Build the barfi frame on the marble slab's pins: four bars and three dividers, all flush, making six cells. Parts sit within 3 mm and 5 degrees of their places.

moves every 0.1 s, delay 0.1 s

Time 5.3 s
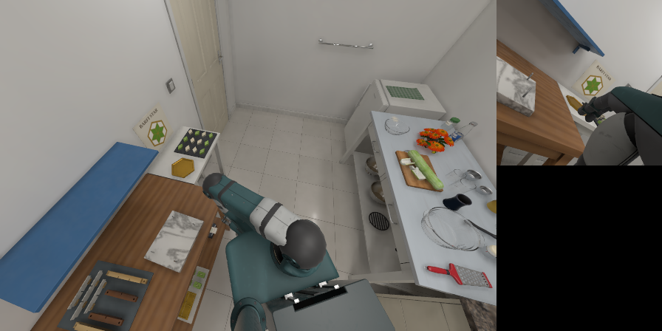C554 R478732316462588528434453559096t515488623i524605624m506606625e474636325

B563504572
B557504565
B550503558
B543503549
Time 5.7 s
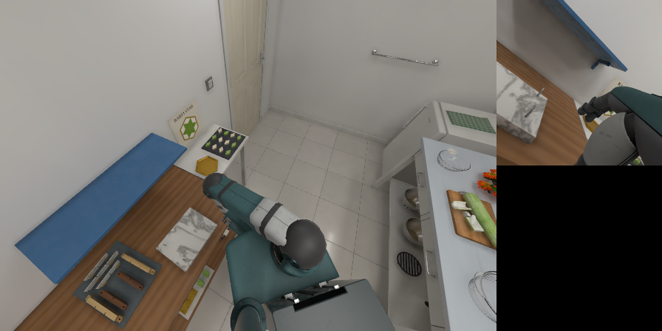C554 R478732315462588528434453559096t515488623i524605624m506606625e473636325

B534502538
B524501527
B514501515
R501500499
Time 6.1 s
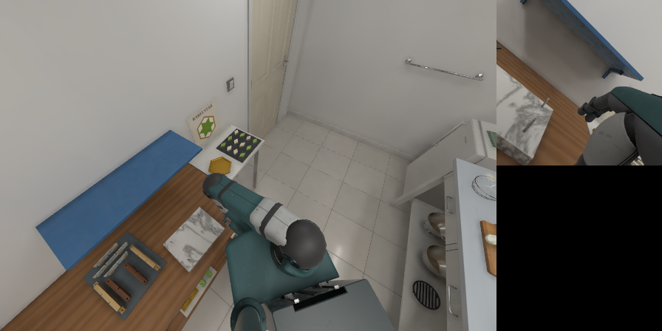C554 R478732315462588528434453559096t515488623i524605624m506606625e472635326

hold
hold
hold
hold
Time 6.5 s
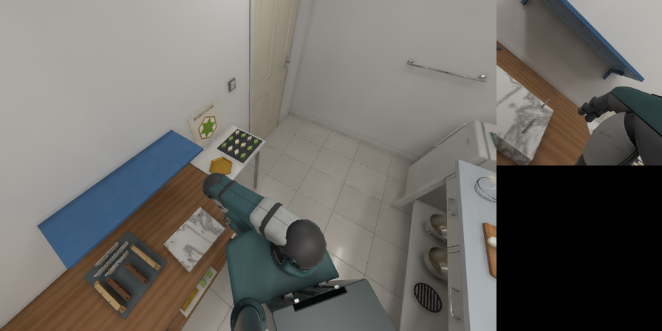C554 R478732316462588528434453559096t515488623i524605624m506606625e471636327

R487502505500498499500t500509501i500487501m500491500 B500500500
R472505510500496498500t500511501i500485501m500488500
R456508516500494497500t500513501i500487500m500488500
R444508519500492496500t500512500i500489500m500488500
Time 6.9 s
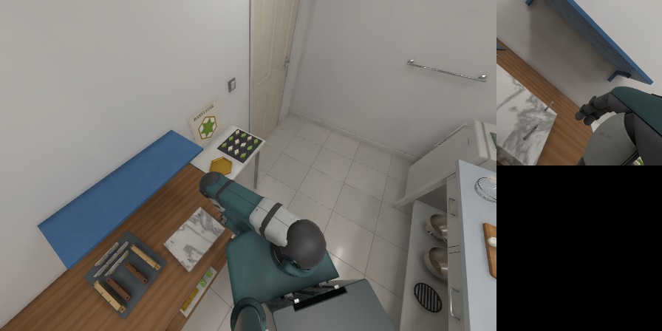C554 R470733319462589526431454556083t515497624i524592626m506597625e469632326

R432501516501490495500t500512500i500488500m500488500
R426490509501488494500t500512500i500487500m500488500
R426476497501486493500t500512500i500488500m500488500
R429464487502485493500t500511500i500488500m500488500
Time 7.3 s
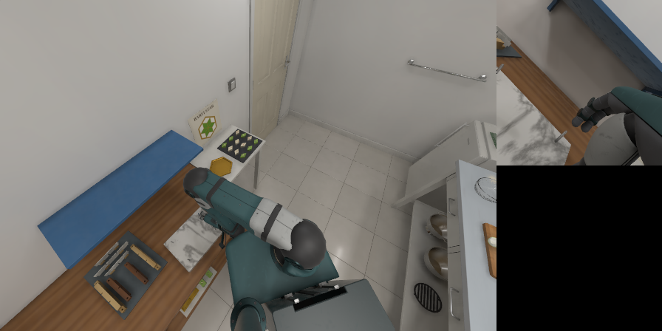C554 R441733324465591522420459544055t515511624i524579625m506583625e462615318

R431457481502485493500t500510500i500495500m500488500
R432456479502486493500t500509500i500495500m500495500
R435453476501487494500t500503500i500497500m500495500
R440450472501488495500t500503500m500497500
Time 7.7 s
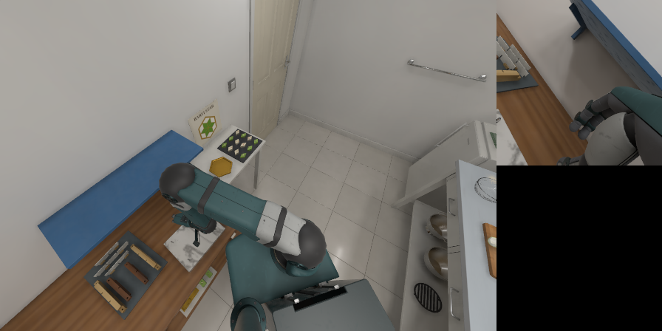C554 R412715317471594518409467524034t515522624i524570625m506572625e459590304

R446446468502488495500m500498500
R451443465502488495500t501510498i499495499m500495498
R457440462502488495500t500503499i500498499m500498499
R463438460502489496500t500508498i499496499m500495499
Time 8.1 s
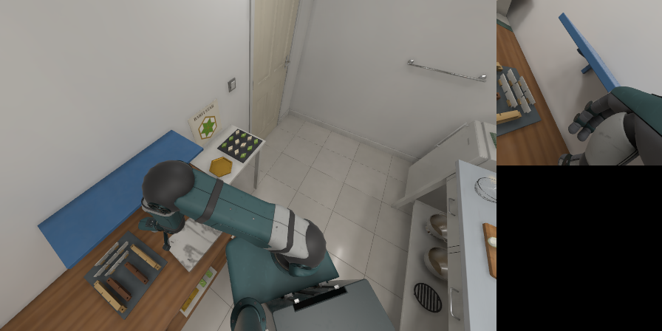C554 R390692304475595516404473507024t516527624i523566625m506567625e464570291

R470435458502489496500t499497501i500503501m500501501
R477435458502489496500
R483440460502490496500
R488448465502492497500
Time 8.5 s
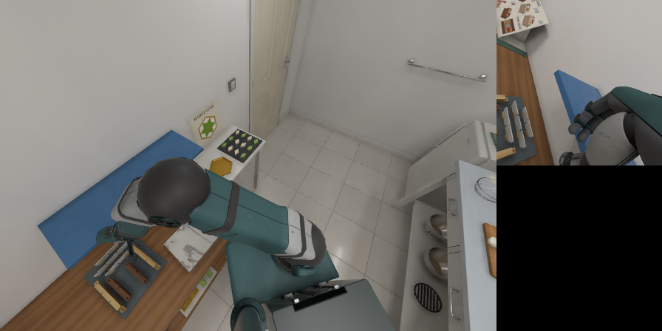C554 R378665287478596516403479490025t515527624i523567626m506567625e475555281

R492460473501494498500
R495471480501496498500
R497485489
R499495496500499500500
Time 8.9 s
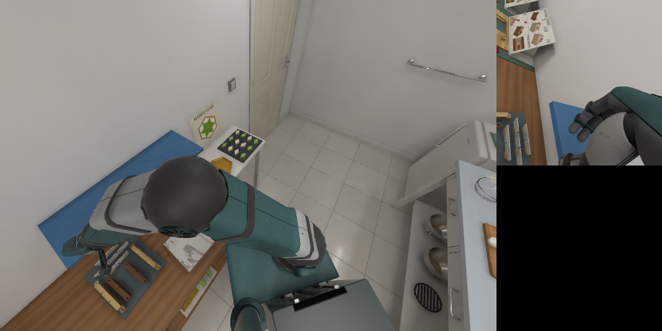C554 R375649277480597516403483482027t515526624i523568626m506567625e482548276

R500500499
hold
hold
R500502500
R500506500e500506500
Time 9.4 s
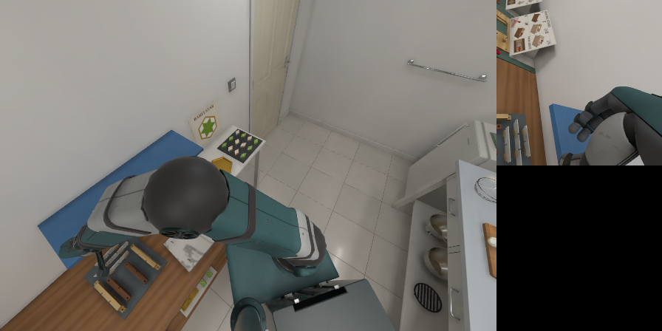C554 R375649276480597516403483482027t515526624i523568626m506567625e482548275

R500510500e501511500
R501514500e501515500
R501517500e500518500
R500522501e499521500
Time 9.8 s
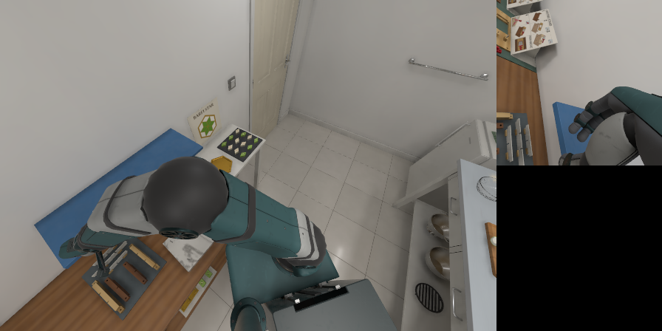C554 R375649276480597516403483482027t515526624i523568626m506567625e482548275

R500526501e497523500
R500524500e498522500
R500522500e499521500
R501521500e500521500
